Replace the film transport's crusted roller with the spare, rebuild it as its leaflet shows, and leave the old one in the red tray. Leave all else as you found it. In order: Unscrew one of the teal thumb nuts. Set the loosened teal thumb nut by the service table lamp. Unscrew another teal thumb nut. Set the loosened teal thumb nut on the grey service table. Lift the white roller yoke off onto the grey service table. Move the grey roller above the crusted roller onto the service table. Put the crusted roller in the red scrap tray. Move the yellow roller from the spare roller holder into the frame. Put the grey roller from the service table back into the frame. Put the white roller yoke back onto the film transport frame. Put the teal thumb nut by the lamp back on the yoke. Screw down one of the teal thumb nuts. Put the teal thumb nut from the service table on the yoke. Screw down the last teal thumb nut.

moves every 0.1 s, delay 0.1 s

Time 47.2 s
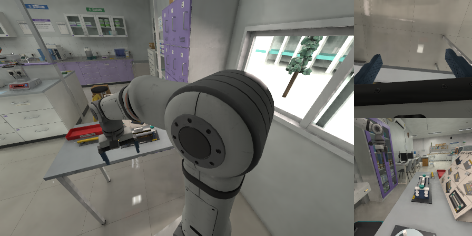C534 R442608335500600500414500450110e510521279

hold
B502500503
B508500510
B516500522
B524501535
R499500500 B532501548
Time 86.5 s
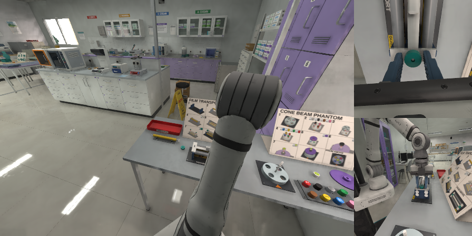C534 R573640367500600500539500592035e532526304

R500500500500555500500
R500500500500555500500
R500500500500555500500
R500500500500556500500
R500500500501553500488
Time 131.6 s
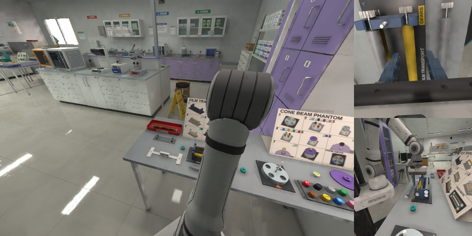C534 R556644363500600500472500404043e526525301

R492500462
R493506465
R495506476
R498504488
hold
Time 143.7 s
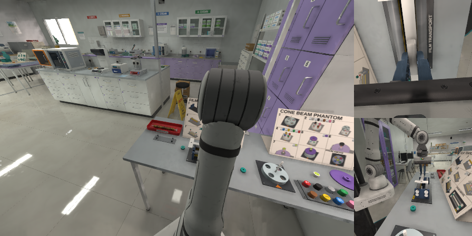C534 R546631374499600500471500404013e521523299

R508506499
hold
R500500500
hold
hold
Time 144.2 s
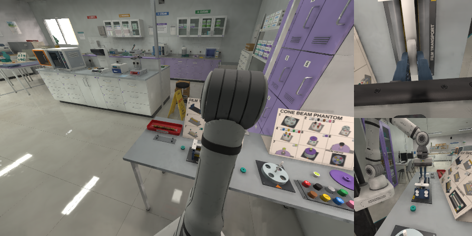C534 R549633374499600500471500404013e523524301

R500501500
R500503500
R500505500
R500505500500500499500
R500505500
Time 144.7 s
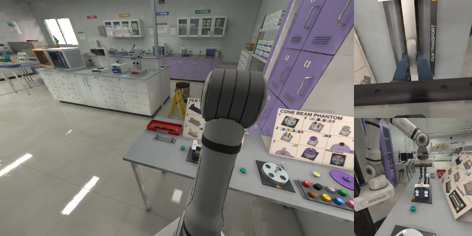C534 R549635374500600500471500404013e523524302

R500505500500500500500
R500505500
R500505500
R500505500
R500506500
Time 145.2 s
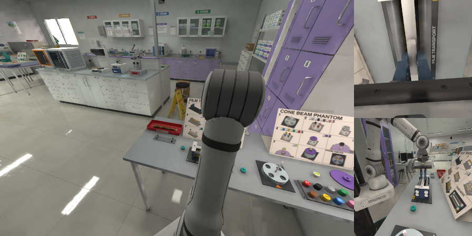C534 R549638374500600500471500404013e524525303

R500506500
R500505500
hold
hold
R500500500500500500500
hold
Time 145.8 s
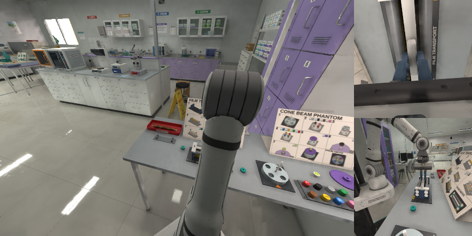C534 R549639374499600500471500404013e524525305

hold
hold
R500500500500500500513
hold
hold
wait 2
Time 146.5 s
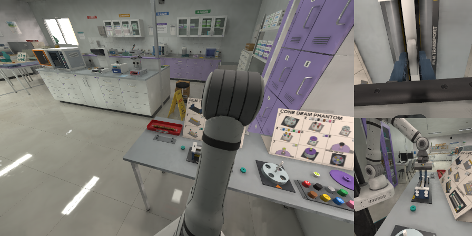C534 R549639374499600500471500404026e524525304

hold
R500497500500500500518
R500490500
R499482500
R496475502500499499500
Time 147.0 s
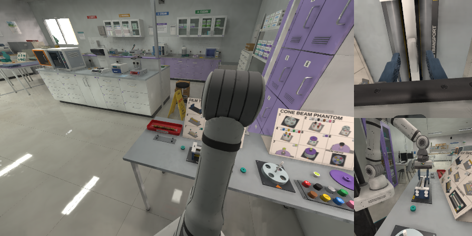C534 R549636374499600500471500404044e523524302

R489474506500496499500
R477482512500492500500
R466494518500488500500
R457506522500484500500
R453514524500480501500
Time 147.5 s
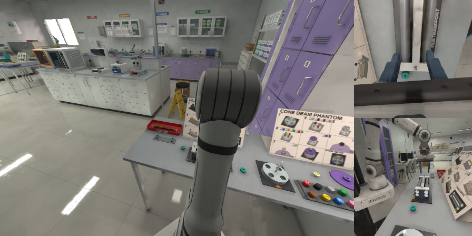C534 R538628380501600500485500401044e520524301

R453520524500478501500
R455524523500479500500
R458526521501482500500
R465526518501487501500
R476522512500492501500
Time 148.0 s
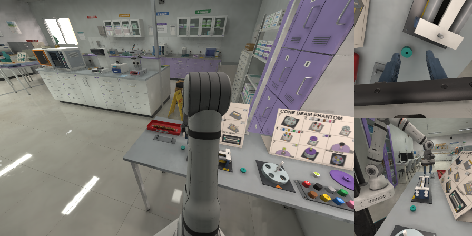C534 R513641393500600500523500403044e513529317

R487516507500495501500
R494508503
hold
hold
R501506499500500500495
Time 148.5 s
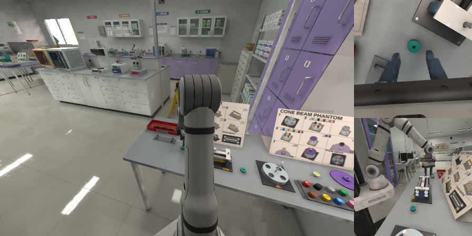C534 R509646395500600500527500404044e512531321

R501514499
R501523499
R501527500
R500525500
R500518499
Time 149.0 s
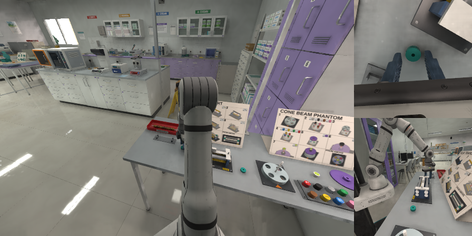C534 R509656395500600500527500404039e512534326

R500509499
hold
hold
R500500500500500500484
hold
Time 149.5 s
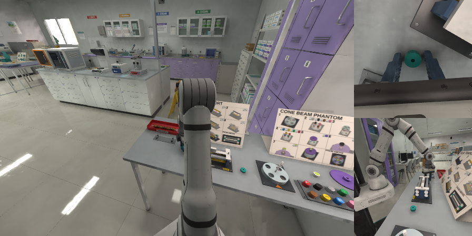C534 R509659395500600500527500404035e512535329

hold
R500499500
hold
R500500500500500500495
R500500500
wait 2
R500491500500498500500
R501480499500495500500
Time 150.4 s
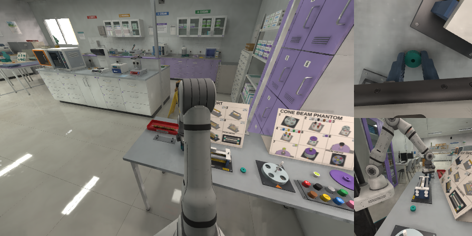C534 R509659395500600500527500404026e512535329

R504466497501485500500
R508457494500473500500
R515454488500462499500
R522458482500455499500
R529470476500456500500
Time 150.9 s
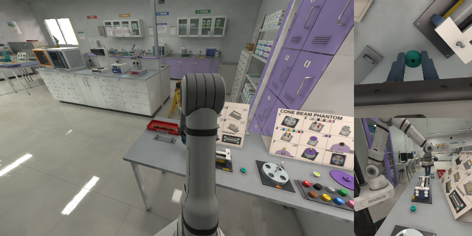C534 R514639391500600501567500426026e514527312

R532484475499463500500
R525499481500475499500
R515508489500486499500
R506507495
R502502499500498500500
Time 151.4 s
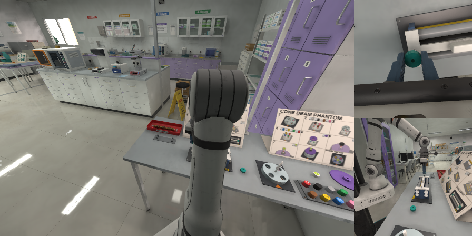C534 R526635381500600500594500467026e517525305

R500500500
hold
hold
R500501500
R500503500
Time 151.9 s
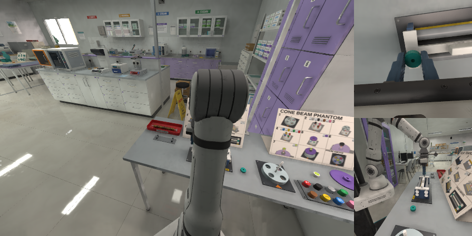C534 R526635381500600501595500468026e517525305

R500504500499500500500
R500504500
R500504500
R500505500
R500505500
